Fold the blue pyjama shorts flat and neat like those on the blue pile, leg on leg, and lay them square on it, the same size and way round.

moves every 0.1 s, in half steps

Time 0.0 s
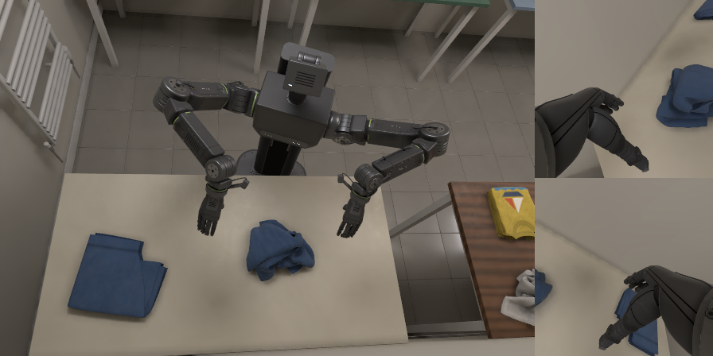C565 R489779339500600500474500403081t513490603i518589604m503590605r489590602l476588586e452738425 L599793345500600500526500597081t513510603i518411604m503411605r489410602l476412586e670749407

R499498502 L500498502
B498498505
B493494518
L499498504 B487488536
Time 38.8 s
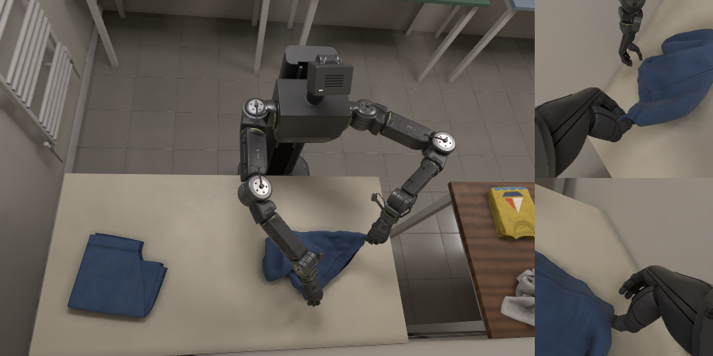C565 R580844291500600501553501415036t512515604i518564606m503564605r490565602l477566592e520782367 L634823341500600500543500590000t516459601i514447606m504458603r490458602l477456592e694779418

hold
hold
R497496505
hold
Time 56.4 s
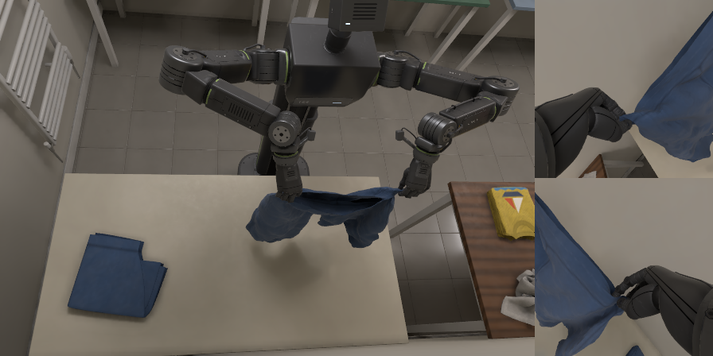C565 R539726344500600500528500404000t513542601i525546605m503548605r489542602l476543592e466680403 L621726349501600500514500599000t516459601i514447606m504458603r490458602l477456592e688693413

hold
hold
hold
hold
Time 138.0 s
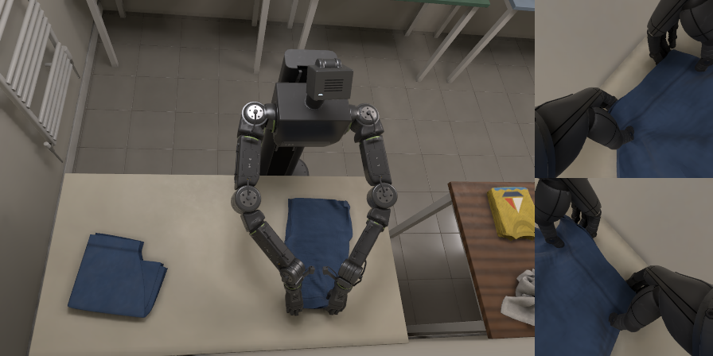C565 R567858285504600506521505402039t514517604i517568605m503569605r490571603l477572592e514795363 L599858285496600506517495598019t514470601i517440605m503436604r489433602l477432592e638794371

R498502511i500499500m500498501r500496500l500498499 L502500510t500503501i500503499m500505500r500509500l500509500
R498502511l500498500 L500500510t499509502i500497500m500499501r500501500l500501500
R497502511t500504500i500495500m500495500r500495500l500496500 L500500510t499513502i500495500m500496501r500495500l500495500
R497504511i500496500 Lt499514503i500494501m500495501r500494500l500493500
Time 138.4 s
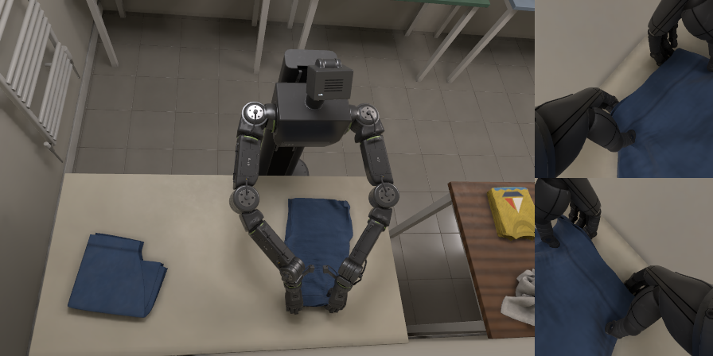C565 R567858286504600505521504402049t512506604i518567605m503568605r490567603l477569592e513795363 L600858286496600506517495598027t513477603i517438605m503438605r489438602l477436592e640794371

Rt500511500i500495500m500495500r500496500l500495500 L502500510i500498501m500499500r500498500l500498500
R498502509t500505500m500495500 L502500510t499508501
R498502509t500505500i500495500m500495500r500495500l500495500 L502502510t500501500m500501500r500505500l500505500
R498502509t500505500m500495500 L502502510t501487498i500506499m500503500r500505500l500505500
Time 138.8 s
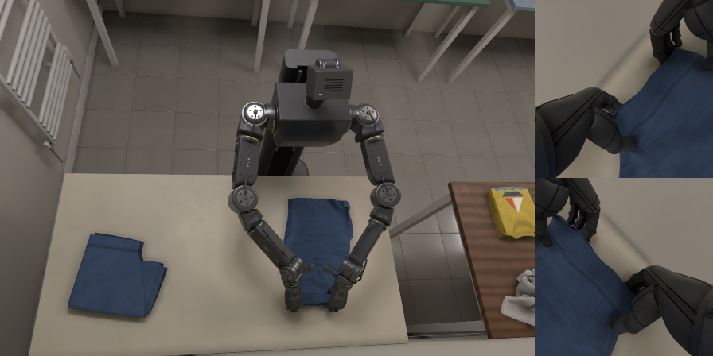C565 R566858287504600506521505402039t512512604i517563605m503563605r490563603l477564592e511795363 L600858287496600506517495598034t513483604i517437606m503437605r489437602l477436592e641793371

R498502509i500495500m500495500r500495500l500495500e498494499 L500502510t502475493i500512497m500506498
R498502509t500505500i500496500l500497500 Lt503467487i500517495m500509497e502494500
R498502509t500506500i500494500m500495500r500495500l500496500 L502502508t503472488i500515496m500509498r500503500l500503500
R498502509l500497500 L502500508i500513497m500507499r500504500l500503500
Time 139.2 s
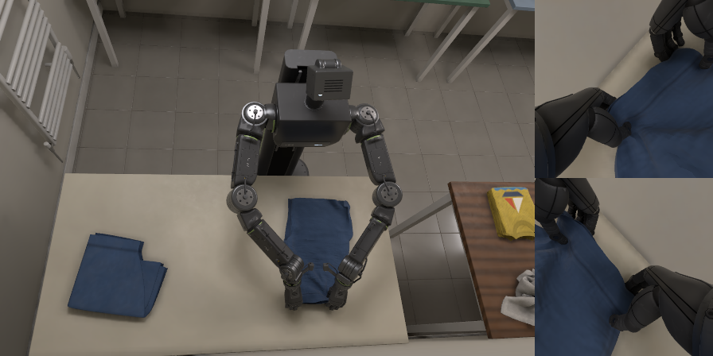C565 R566858288504600506521505402030t512516604i518558606m503558605r490558603l477560592e510793363 L600858288496600506517495598005t514462599i518445604m503443603r489442602l477440592e643792371

R498502509t501510500i500494500m500495500r500495499l500495500 L502500508t502484493i499513497m500506499r500504500l500504500
R498502509t501507499i500495499m500498500r500494499l500494500 L502500508t502484492i499515495m500507498r500504500l500504500
R498502509t502520494i500489496m500495498r500494500l500494500 L500500508t502483491i499516495r500504500l500504500
R498504507t504531488i499482494m501491497r500494500l500494500 L500500508i500517495m501508498l500504500
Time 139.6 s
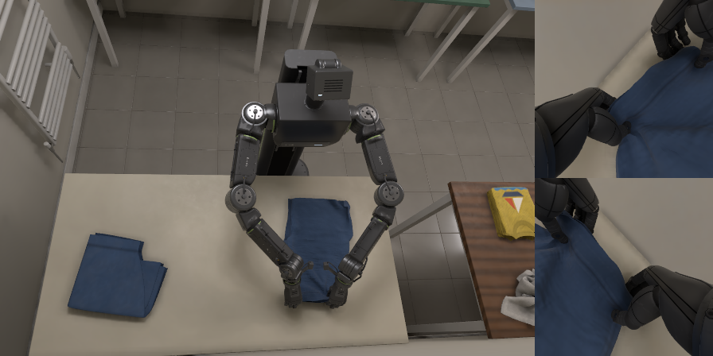C565 R566858289504600506521505402012t513527603i518550604m503553604r490551602l477552592e509793363 L600858289496600506517495598003t514461600i517444605m503446604r489447602l477445592e644792371

R498502507t504531487i499483494m501491497 L500502510r500503500
R498500509t503522490m500493498r500496500l500497500 Lt502482491
R496500509t503522490i500485494m500493498r500496500l500497500 L500502510t502481490i499517494l500501500
R496500509t503522489i500483494r500496500l500497500 L502502510i499518494m500508497r500501500
